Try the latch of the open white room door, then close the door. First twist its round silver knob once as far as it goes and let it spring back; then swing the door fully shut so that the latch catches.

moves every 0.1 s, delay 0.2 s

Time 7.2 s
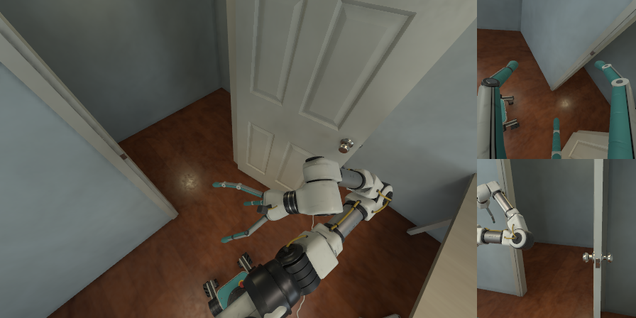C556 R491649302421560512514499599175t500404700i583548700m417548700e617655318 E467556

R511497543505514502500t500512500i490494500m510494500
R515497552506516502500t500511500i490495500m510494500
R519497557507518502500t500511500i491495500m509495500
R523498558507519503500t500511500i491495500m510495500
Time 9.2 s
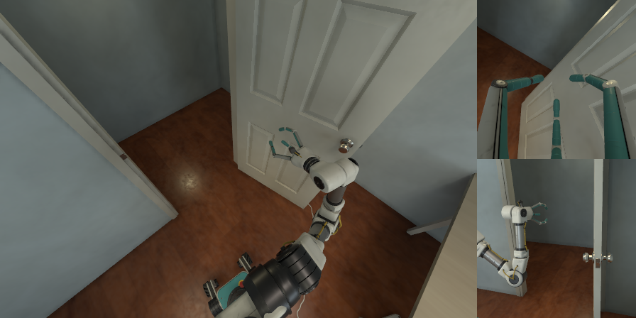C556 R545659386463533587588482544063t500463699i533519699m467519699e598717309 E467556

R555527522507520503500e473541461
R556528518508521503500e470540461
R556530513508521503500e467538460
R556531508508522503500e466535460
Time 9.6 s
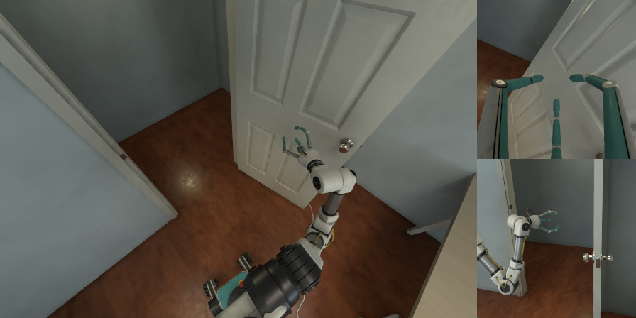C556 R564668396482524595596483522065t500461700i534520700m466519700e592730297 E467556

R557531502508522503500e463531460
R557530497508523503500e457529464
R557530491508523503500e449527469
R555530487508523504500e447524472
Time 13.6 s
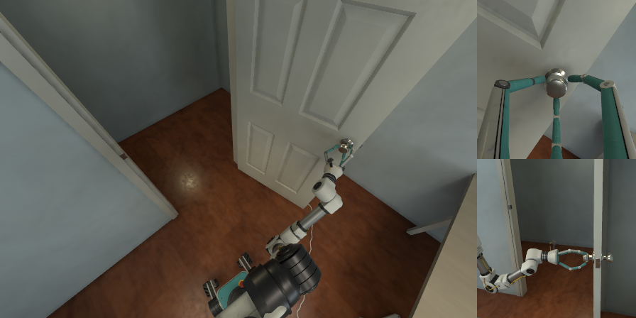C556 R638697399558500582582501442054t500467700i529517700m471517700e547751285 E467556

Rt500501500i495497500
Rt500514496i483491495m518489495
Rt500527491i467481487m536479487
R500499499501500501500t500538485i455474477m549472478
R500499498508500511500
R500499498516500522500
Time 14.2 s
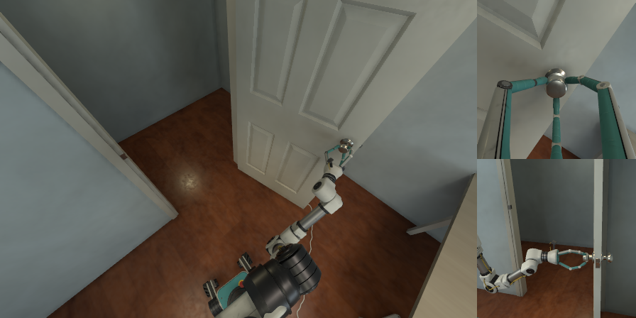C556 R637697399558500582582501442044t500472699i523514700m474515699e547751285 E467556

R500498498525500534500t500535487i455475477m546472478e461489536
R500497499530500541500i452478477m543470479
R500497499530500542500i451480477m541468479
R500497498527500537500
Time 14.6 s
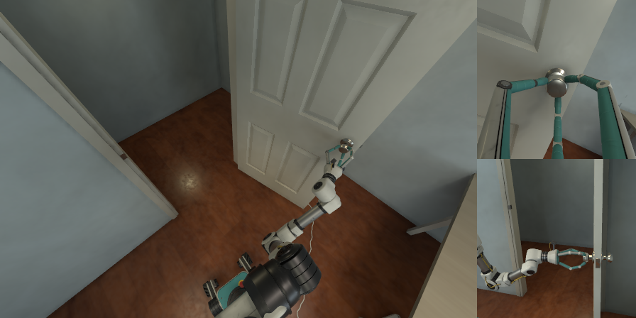C556 R638697398558500582579525444042t500473698i526510699m477518699e540749290 E467556

R500498498521500529500i450481477m540465479
R500498498516500522500t500534488i449482477m540465478
R500498498511500516500
R500498498508500512500i448484476m539463478
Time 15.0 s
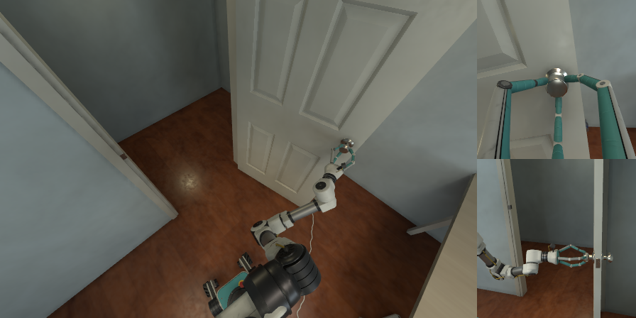C556 R638697398558500582558571459042t500474698i526510699m478519699e527743303 E467556

R499498498506501508500
R499498498505501507500
Ri448485476m539462478
hold
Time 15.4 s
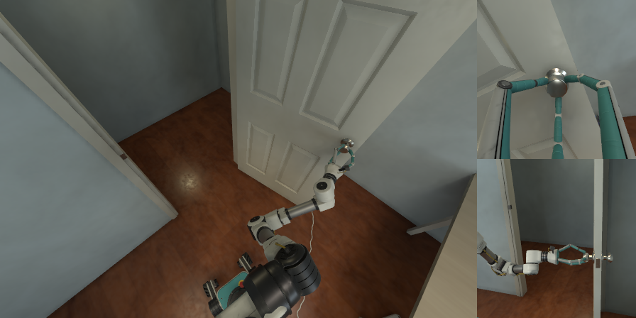C556 R638697398558500582546582467042t500474698i525511699m477518699e523740307 E467556

Ri447486476m538460478
hold
hold
Ri447486476m538460478
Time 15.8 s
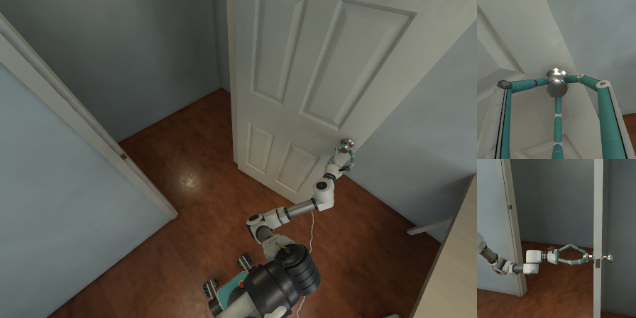C556 R638697398558500581543585469042t500474698i525511699m477518699e522739308 E467556

R499499499502500502500
R499499499504500504500e497495506
R499499499505500506500t500524493i462488485m530473486
Rt500507498i488497497m508491497
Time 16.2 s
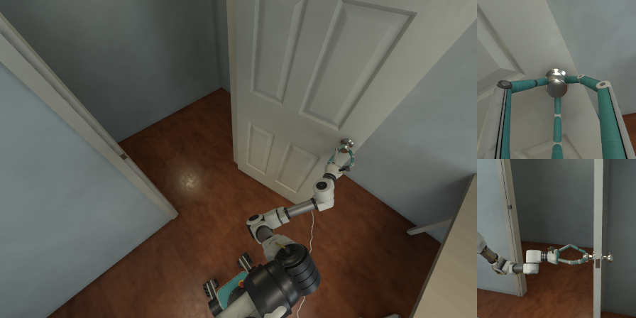C556 R638697398558500581543585469042t500474698i524512699m476517699e522739308 E467556

R499499499503500504500t500499500i500501500m499500500
Rt500499500i500502500m497499500
Rt500498500i500504500m497499500
Rt500497500i501502500m498500500
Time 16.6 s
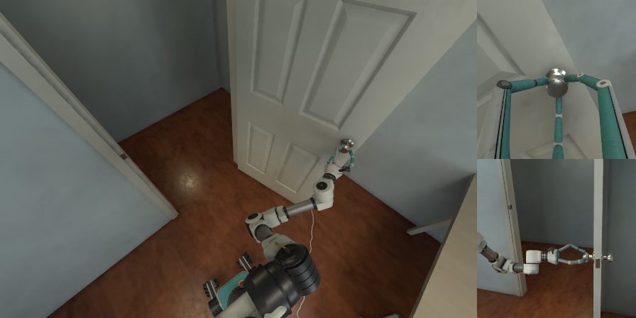C556 R638697398558500581540587472044t500473698i527510699m477520699e520738310 E467556

Rt500493500i505505500m495502500
Rt500494501i505505500m495500500
Rt500495501
Ri501501500
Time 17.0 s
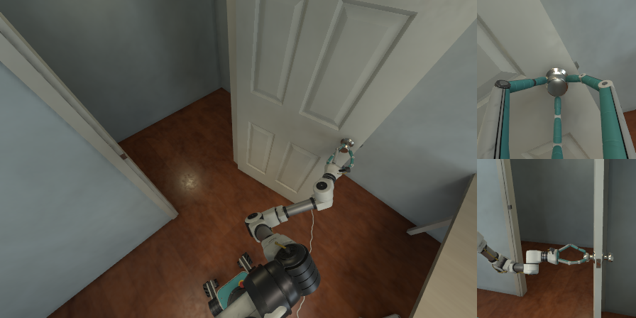C556 R638697398558500581539588473051t500469698i529514700m473519699e520738310 E467556

R499498496500499500500t500495501i502502500m496501500
R492498485499497501500t500490501i507505500m492504501
R488500473497494502500t500486500i511507500m488507500
R491506466494489503500t500484500i514508500m485508500
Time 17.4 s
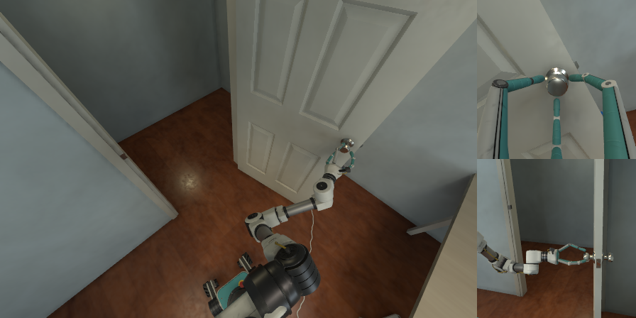C556 R638697398558500582539588473063t500462699i533519700m467519699e520738310 E467556

R501512465491484502500t500488500i511506500m488506500e542518480
R513519467490481501500t500493500i507504500e562521476
R520523470489479500500e572518473
R523524475488479498500e576514473
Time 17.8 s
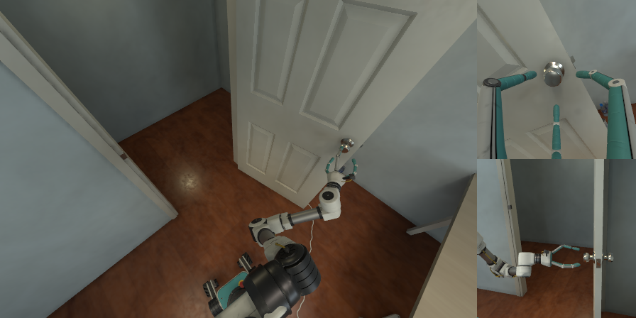C556 R635700388547507588540587471099t500444700i548527700m451528700e525742305 E467556

R524522480487479497500e576507474
R525520485486480496500e574500477
R525518489485481496500
R527516493485482495500
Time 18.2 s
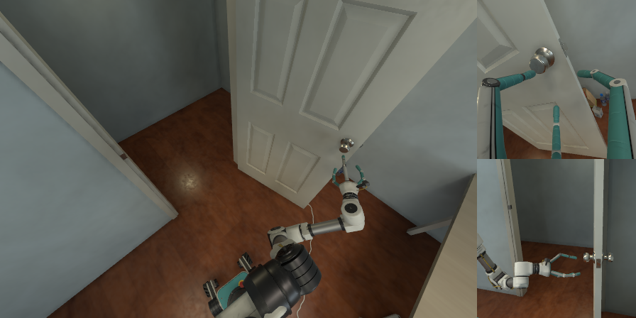C556 R641709381525519595549582470102t500443699i550528700m450528700e548747296 E467556

R527515496485483493500
R527514499485483493500
R527514501485483492500e561476490
R526514505486482492500e557472494
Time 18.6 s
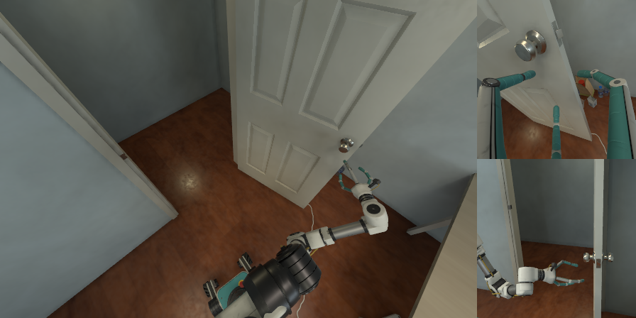C556 R648717380507535594560573468102t500443699i550528700m450528700e571745289 E467556

R524515508487481492500e553469497
R522516511489481492500e549467499
R520518514490480492500e546464503
R519520519491479493500e543460509
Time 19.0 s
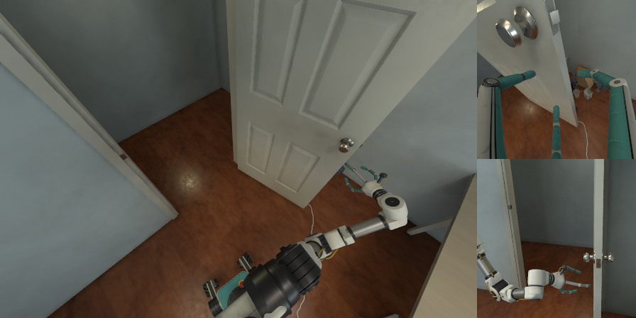C556 R656723381491549587573562472102t500443699i550528700m450528700e590736286 E467556

R518521525493479493500
R516521531494478494500
R510521535494478494500
R495518540494479495500
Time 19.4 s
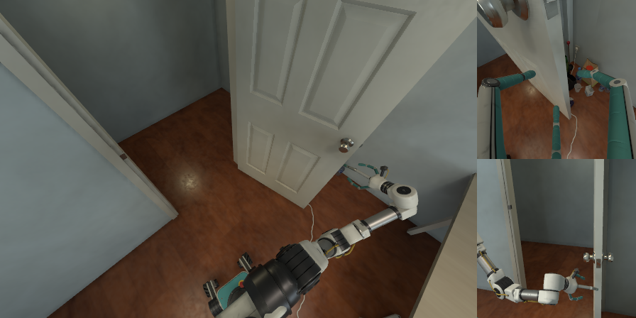C556 R661731388475558577583554486102t500443699i550528700m450528700e605724288 E467556

R480515541495482496500
R469509536497489497500e500478529
R467504527498494498500e490496521
R475500516
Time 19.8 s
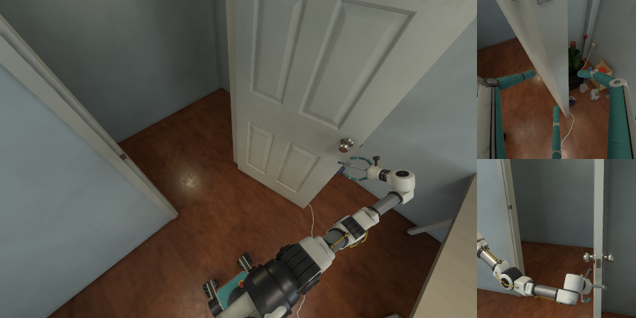C556 R658738400461564566587549503102t500443699i550528700m450528700e614706297 E467556

hold
hold
hold
hold
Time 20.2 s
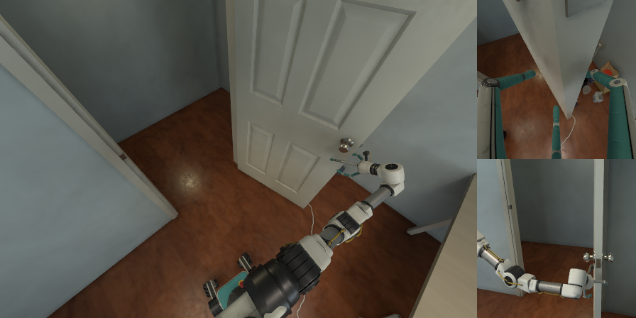C557 R651739406460566564587548505102t500443699i550528700m450528700e611707302 E467556

R494498491
R489498482501498500500
R483499471501495498500
R479499462500490497500
R473499453500486496500e501519469
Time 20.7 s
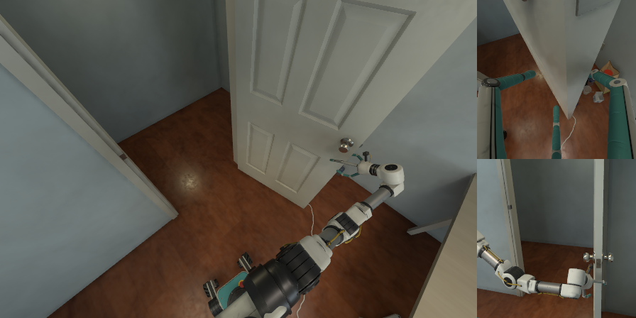C557 R649739404460566564587548506102t500443699i550528700m450528700e610709300 E467556

R467498444501483495500i489493500e506517456
R462498439502481495500i487490500e510515444
R458498438502480495500i485489500e513509437
R455499439502479496500i486489500e514503436
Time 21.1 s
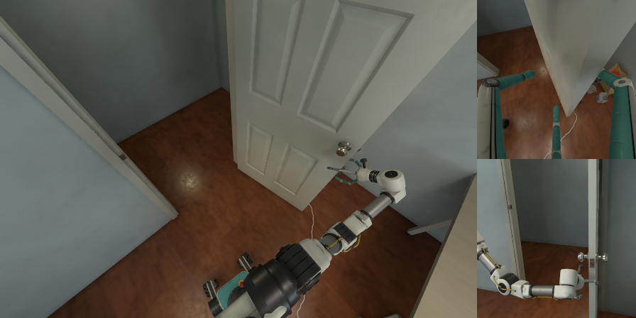C557 R641739390455567558588544517110t500443699i559536699m450528700e609717290 E467556

R453500441502479496500i488490500e513497435
R451500444503479496500e512491436
R449501447503480497500e510488440
R447501450503480497500i497497500e505490447
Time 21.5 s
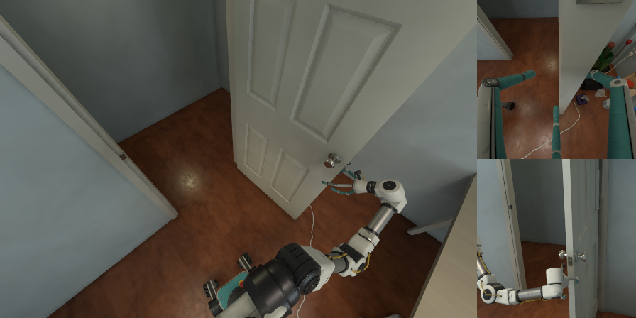C556 R627739370447570549585538537100t500443699i547527699m450528700e613720268 E467556

R445501453504480498500i500499500e502490452
R442501456504480498500i501499500e497495459
R440501458504480499500i501499500e491503468
R437501461504480499500i501498500
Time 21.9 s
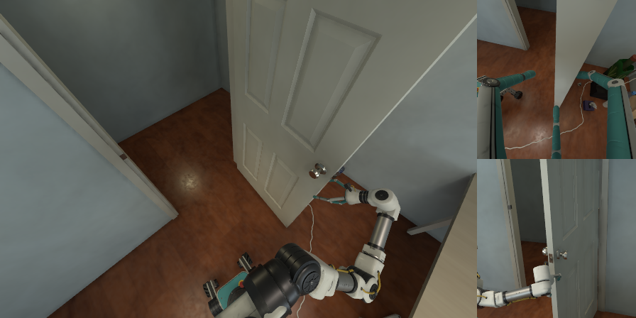C556 R610740353441571539576532557098t500443699i545526699m450528700e615717248 E467556

R436501464505480499500i501497500
R434501467505480499500i502496500
R433501470505480500500
R432501474505481500500i502497500
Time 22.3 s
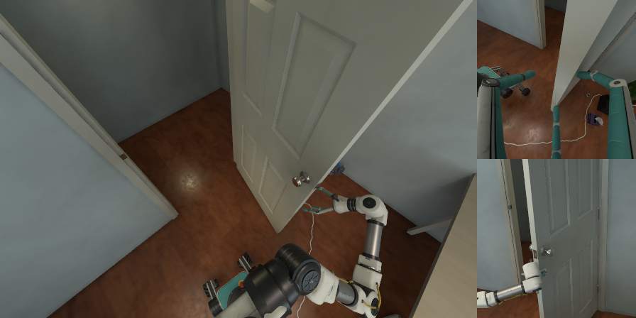C556 R589741339435570529562527574100t500443699i547529699m450528700e611719237 E467556

R431501477505482500500
R429501480505483500500i502496501
R428501482505485501500i502496501e485516503
R427501486505486501500e484518507
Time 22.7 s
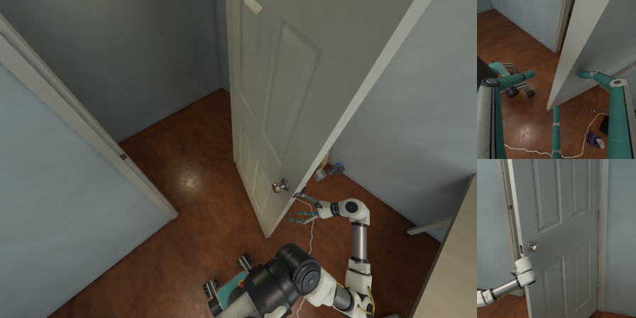C556 R567742330431570518545522587101t500443699i548529699m450528700e607722233 E467556

R427501489505488501500i502496500e484519511
R427500497505489500500i502497500e488518523
R427501505505489500500
R428500514505490500500i502499500
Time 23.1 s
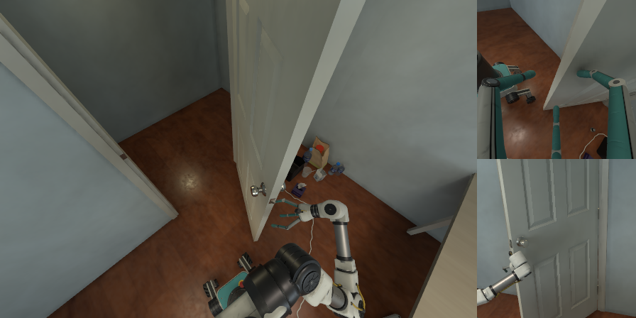C556 R543742324428569511530517594101t500443699i549527700m450528700e602728234 E467556

R429500521505490500500i503501500
R431500525505491500500i503502500e487518561
R432500527505492500500i504503500e482517564
R431500527505493501500i504504500e476516562
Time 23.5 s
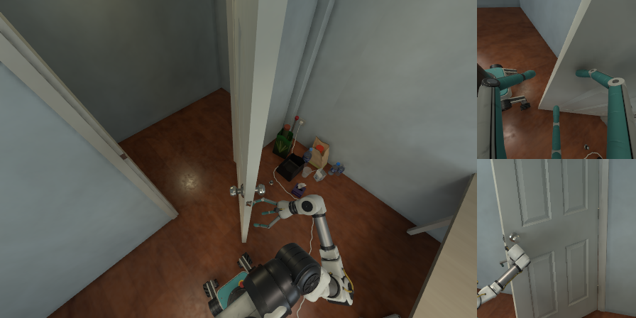C556 R520743327427568506519512597100t500443699i548525700m450528700e599734248 E467556

R431500526505494501500e472514560
R429500523505495501500i506504500e467513555
R429500518505496500500i506504499e462513549
R428500516505498500500i507505499e458512543
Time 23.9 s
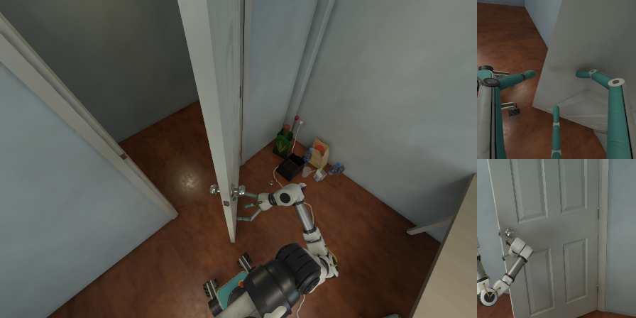C556 R497743336426568503510507599100t500443699i547526700m450528700e592739269 E467556

R428500515504499501500e454512538
R428500516504501501500i506504500e451511533
R429500517504502502500e448510529
R429499519505503502500e447507526
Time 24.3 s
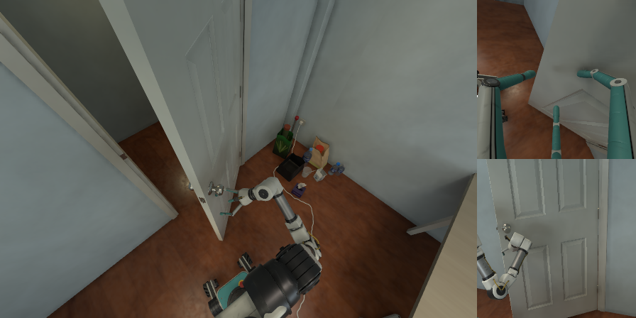C556 R473744342426567503506502600101t500443699i549528699m450528700e578743285 E467556

R430500521505503502500i505504500e446505523
R431499523505504502500e446502521
R432500525504505502500e446500519
R433500527505505502500i504503501e446498518
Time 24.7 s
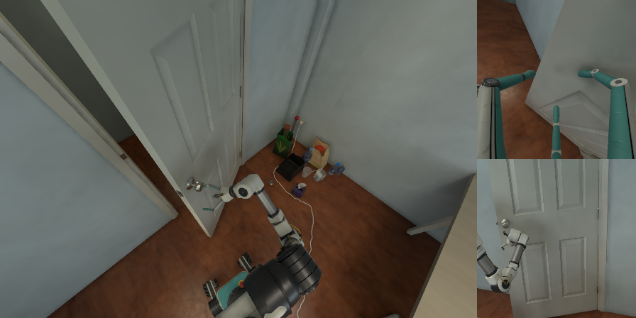C556 R450744348425566508509497600102t500443699i550529699m450528700e561746294 E467556

R434500529505505502500e447495516
R435501531505505502500e448493514
R435501533505506503500i504502500e449491513
R437501534506507503500e450489511
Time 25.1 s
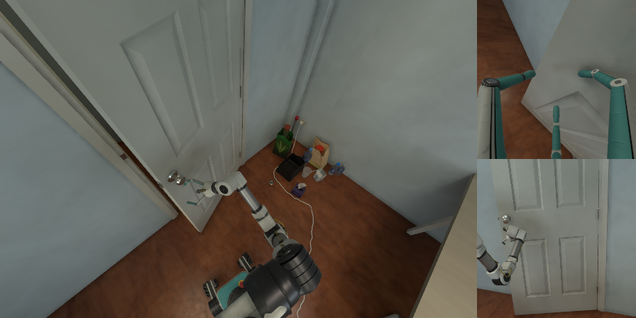C556 R431745356424564514513493599103t500443699i551529699m450528700e543746300 E467556

R438501535506507503500i503502500e452488510
R441501536507508504500e454486509
R445501535506508504500i503501500e457485508
R452502533506508504500e462485506
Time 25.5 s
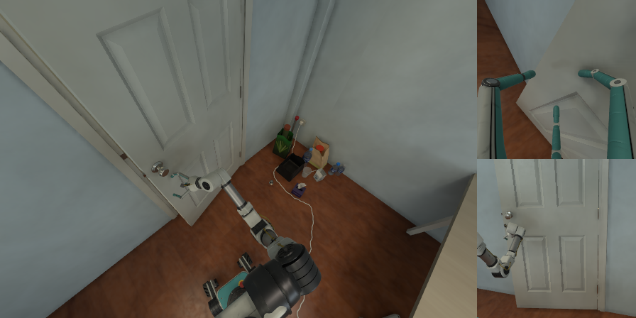C556 R409745368424561523520489597103t500443699i551530700m450528700e526742304 E467556

R458501529506507503500e466485506
R464501525505507503500i499499500e471486505
R470500523505506502500i497498500e475486505
R475501520504505502500e478487505
